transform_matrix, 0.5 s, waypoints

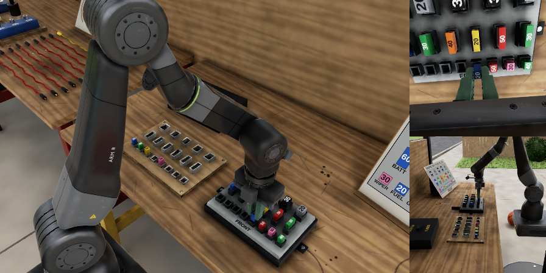R 431 -187 82, 0 0 -100, -1 -100 0, 11. Base. Camera -56 -493 795, 55 54 -64, 70 -72 -1
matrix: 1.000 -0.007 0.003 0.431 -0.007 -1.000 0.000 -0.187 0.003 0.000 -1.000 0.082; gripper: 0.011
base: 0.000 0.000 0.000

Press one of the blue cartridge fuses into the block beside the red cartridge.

matrix: 1.000 0.000 0.000 0.430 0.000 -1.000 0.001 -0.185 0.000 -0.001 -1.000 0.079; gripper: 0.000
